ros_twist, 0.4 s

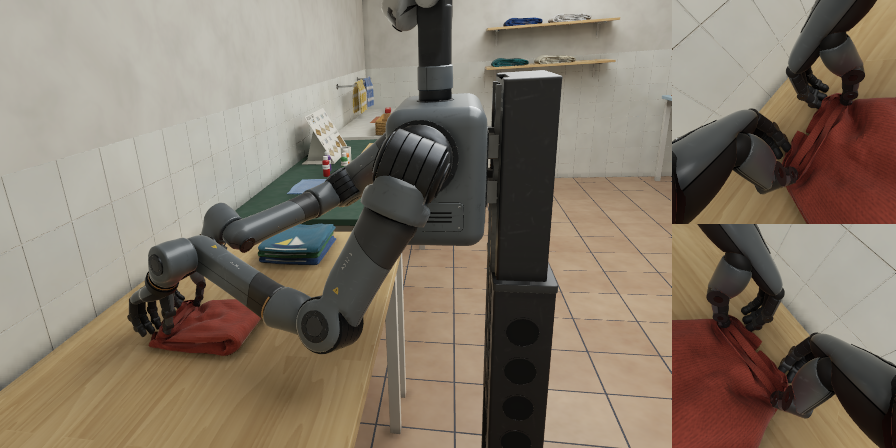R 645 10 36, 3 2 -100, 93 37 3, 23, tips 17 27 123, 25 66 125, 6 66 124, -14 66 121. L 645 132 38, 3 -1 -100, -94 35 -3, 22, tips 17 -27 124, 25 -66 124, 6 -66 125, -14 -66 121. Base. Camera 10 970 586, 24 -91 -33, -97 -23 -7

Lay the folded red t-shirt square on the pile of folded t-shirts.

right_twist: {linear: {x: 0.009, y: 0.001, z: 0.029}, angular: {x: 0.00, y: 0.00, z: 0.00}}
right_gripper: {position: 0.022}
right_thumb: {thumb_x: 0.000, thumb_y: 0.000, thumb_z: 0.000}
right_index: {index_x: 0.000, index_y: 0.000, index_z: 0.000}
right_middle: {middle_x: 0.000, middle_y: 0.000, middle_z: 0.000}
right_ring: {ring_x: 0.000, ring_y: 0.000, ring_z: 0.000}
left_twist: {linear: {x: 0.011, y: -0.001, z: 0.025}, angular: {x: 0.00, y: 0.00, z: 0.00}}
left_gripper: {position: 0.022}
left_thumb: {thumb_x: 0.000, thumb_y: 0.000, thumb_z: 0.000}
left_index: {index_x: 0.000, index_y: 0.000, index_z: 0.000}
left_middle: {middle_x: 0.000, middle_y: 0.000, middle_z: 0.000}
left_ring: {ring_x: 0.000, ring_y: 0.000, ring_z: 0.000}
cmd_vel: {linear: {x: 0.000, y: 0.000}, angular: {z: 0.000}}
